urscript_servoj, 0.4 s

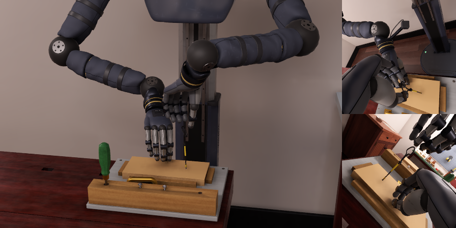R joints 30 29 -89 103 -31 -58 87, 431 -2 38, 36 14 -92, 87 32 39, 1, tips 15 39 124, 21 55 125, 4 55 125, -12 56 122, -27 58 110. L joints 56 22 -66 78 94 -94 -92, 458 59 160, 1 0 -100, 80 60 1, 29, tips 15 -25 125, 21 -69 126, 4 -69 125, -12 -70 122, -27 -72 110. Torso joints 916. Base. Camera 1688 273 652, -91 -19 -36, -20 98 -1
servoj([0.5172, 0.5061, -1.5464, 1.7950, -0.5412, -1.0072, 1.5221]) # right
rq_move(252) # right
set_thumb([0.015, 0.039, 0.124]) # right
set_index([0.021, 0.055, 0.125]) # right
set_middle([0.004, 0.055, 0.125]) # right
set_ring([-0.012, 0.056, 0.122]) # right
set_little([-0.027, 0.058, 0.110]) # right
servoj([0.9761, 0.3895, -1.1569, 1.3666, 1.6468, -1.6344, -1.6096]) # left
rq_move(179) # left
set_thumb([0.015, -0.025, 0.125]) # left
set_index([0.021, -0.069, 0.126]) # left
set_middle([0.004, -0.069, 0.125]) # left
set_ring([-0.012, -0.070, 0.122]) # left
set_little([-0.027, -0.072, 0.110]) # left
set_torso([0.916])
set_base([0.000, 0.000, 0.0000])

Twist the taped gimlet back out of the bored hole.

servoj([0.5131, 0.5026, -1.5496, 1.7731, -0.5433, -0.9972, 1.5294]) # right
rq_move(211) # right
set_thumb([0.016, 0.023, 0.127]) # right
set_middle([0.004, 0.054, 0.125]) # right
set_little([-0.028, 0.058, 0.110]) # right
servoj([0.8540, 0.5297, -1.0739, 1.6255, 1.4860, -1.3181, -1.0030]) # left
rq_move(178) # left
set_thumb([0.015, -0.025, 0.124]) # left
set_index([0.021, -0.069, 0.125]) # left
